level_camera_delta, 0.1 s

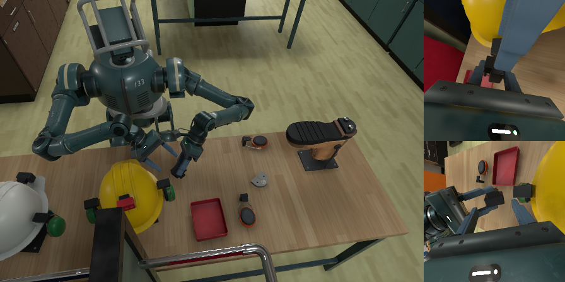R -131 828 544, 65 74 -16, -72 53 -45, 72. L -86 865 536, -45 75 -49, -25 42 87, 39. Base. Camera 1087, 4 79 61, 100 -4 0

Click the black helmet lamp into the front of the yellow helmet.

R500500500 L496497498499500501461
